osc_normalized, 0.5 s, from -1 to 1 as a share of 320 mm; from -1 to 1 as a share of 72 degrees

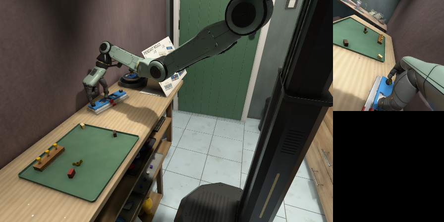R 756 -24 73, 0 0 -100, 34 94 0, 45, tips 19 10 149, 21 96 150, 8 52 89, -13 49 79. Base. Camera 65 713 585, 32 -78 -54, -93 -37 -2

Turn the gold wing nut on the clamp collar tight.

[0.041, -0.010, 0.006, 0.000, 0.000, 0.000, 0.17, 0.000, 0.000, 0.000, -0.001, 0.011, 0.000, 0.000, 0.000, 0.000, 0.000, 0.000, 0.000, -0.001, 0.000, 0.001]
